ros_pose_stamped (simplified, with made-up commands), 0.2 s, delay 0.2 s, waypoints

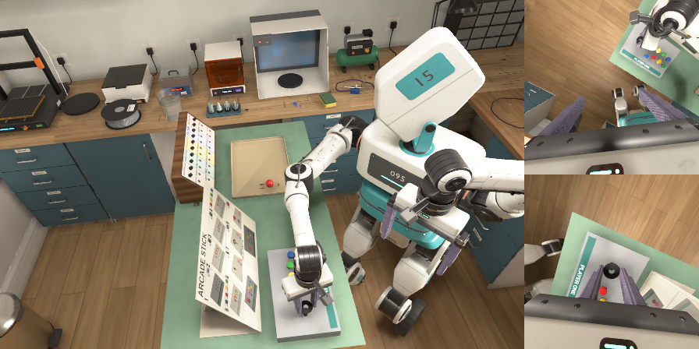R 568 4 926, 0 0 -100, 91 -41 0, 39. L 404 176 1224, 0 0 -100, 0 -100 0, 128. Base. Camera 924 288 1951, -45 -53 -72, -71 70 -7
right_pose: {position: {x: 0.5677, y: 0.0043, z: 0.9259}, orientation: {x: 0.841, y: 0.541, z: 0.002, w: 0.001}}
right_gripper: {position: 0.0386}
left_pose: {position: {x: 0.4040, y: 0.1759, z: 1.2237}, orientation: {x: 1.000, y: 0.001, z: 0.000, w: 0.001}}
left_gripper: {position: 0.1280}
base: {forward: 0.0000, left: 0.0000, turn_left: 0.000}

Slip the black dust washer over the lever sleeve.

right_pose: {position: {x: 0.5684, y: 0.0038, z: 0.9135}, orientation: {x: 0.841, y: 0.541, z: 0.002, w: 0.000}}
right_gripper: {position: 0.0001}
left_pose: {position: {x: 0.4044, y: 0.1760, z: 1.2240}, orientation: {x: 1.000, y: 0.001, z: 0.000, w: 0.001}}
base: {forward: 0.0002, left: 0.0002, turn_left: 0.001}
